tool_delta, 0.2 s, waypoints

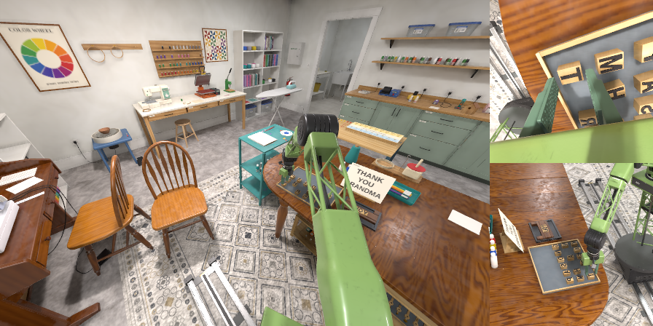R 297 837 903, 0 100 0, 76 0 65, 42. Base. Camera 878, 0 59 81, 100 0 0

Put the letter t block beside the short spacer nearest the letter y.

R500500512500500500500 B500500500
